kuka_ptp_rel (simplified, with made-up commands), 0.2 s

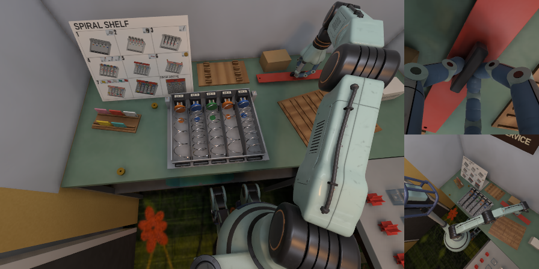R joints 28 55 41 6 75 151, 585 -311 33, 0 1 -100, -100 -1 0, 7, tips 0 -17 145, 6 6 142, -6 6 142. Torso joints 174. Base. Camera 40 204 602, 42 -4 -91, -9 -100 0

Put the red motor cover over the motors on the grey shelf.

PTP_REL {A1 0.03, A2 -3.51, A3 0.60, A4 0.10, A5 2.56, A6 -7.61}
GRIP(12.1)
SET_thumb({thumb_x 0.0, thumb_y 0.5, thumb_z -1.3})
SET_index({index_x 2.0, index_y -0.2, index_z 0.1})
SET_middle({middle_x -1.0, middle_y -0.2, middle_z 0.0})
